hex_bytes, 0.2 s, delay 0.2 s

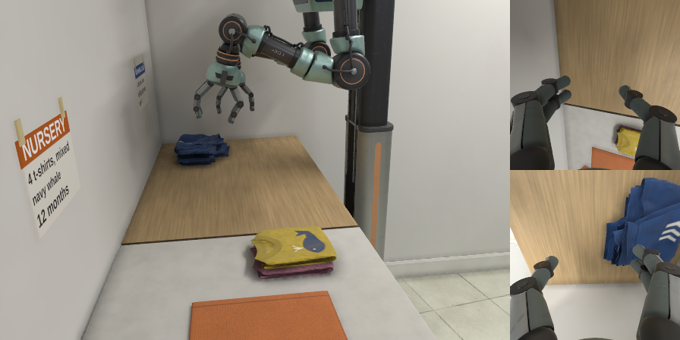R -89 332 1652, 0 100 0, -99 0 -11, 109, tips 0 -64 146, 12 62 147, -12 62 147. L -119 253 1180, -27 96 12, 96 26 8, 71, tips 0 45 146, 12 -43 146, -12 -44 147. Base. Camera 518, -1 33 94, 100 4 0

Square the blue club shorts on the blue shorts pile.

done
